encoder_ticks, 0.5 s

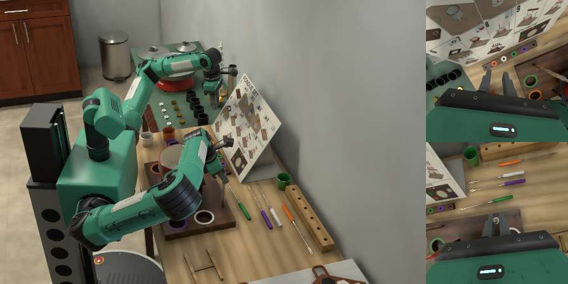R joints 132 20 -103 117 -82 68 -101, 481 29 165, 46 15 -88, 32 -95 0, 11. L joints 150 77 -116 112 112 -108 21, 435 443 217, 13 -4 -99, -26 -97 0, 26. Torso joints 391. Base. Camera 478 -1348 1309, -2 81 -58, 100 4 2
3550,2273,881,3382,1114,2825,895,11,3757,2924,726,3321,3320,820,2290,26,391,0,0,2048

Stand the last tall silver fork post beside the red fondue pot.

3550,2273,883,3380,1117,2827,893,26,3755,2926,728,3321,3331,828,2340,48,391,0,0,2048
